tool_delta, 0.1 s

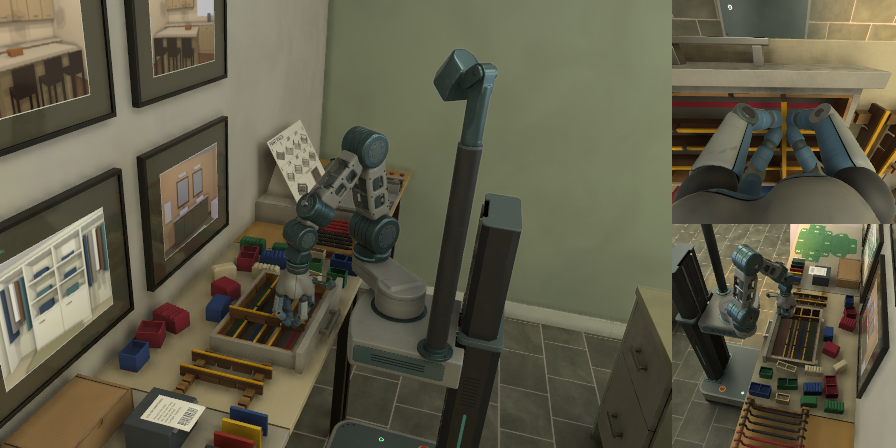R -58 890 1310, -3 100 0, -86 -3 -51, 7, tips 0 -13 156, 13 0 156, 0 13 156, -13 0 156. Base. Camera 1749, 3 41 91, 100 -7 0

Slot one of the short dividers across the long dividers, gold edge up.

R499498501501501503493t500521487i465500473m501465473r535500473 B500500500
